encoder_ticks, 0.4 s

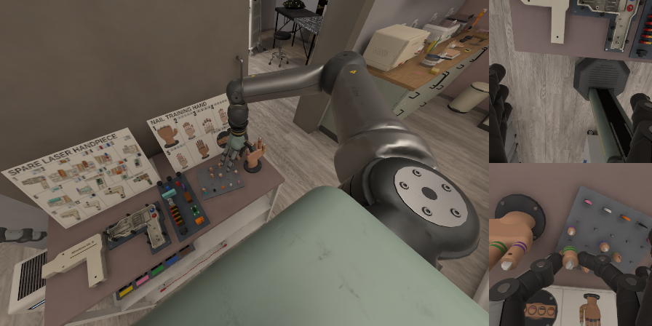R joints 95 50 -109 99 -72 2 36, 521 -291 162, -1 4 -100, -22 97 4, 13, tips 0 -16 144, 23 85 142, 0 14 146, -23 80 144. L joints -17 134 23 124 -64 34 -122, 427 339 390, 0 0 -100, 0 -100 0, 126, tips 0 76 145, 23 -74 147, 0 -74 147, -23 -74 147. Torso joints 819. Base. Head -35 53. Camera 116 -42 747, 49 -34 -80, -57 -82 0
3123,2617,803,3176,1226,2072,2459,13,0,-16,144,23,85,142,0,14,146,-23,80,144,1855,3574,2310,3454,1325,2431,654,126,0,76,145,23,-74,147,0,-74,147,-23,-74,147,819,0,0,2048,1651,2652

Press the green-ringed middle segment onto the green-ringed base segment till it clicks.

3226,2677,748,3182,1212,2119,2884,0,0,-10,142,23,81,144,0,2,142,-23,79,145,1855,3574,2309,3454,1325,2430,655,126,0,76,145,23,-74,147,0,-74,147,-23,-74,147,820,0,0,2048,1652,2652
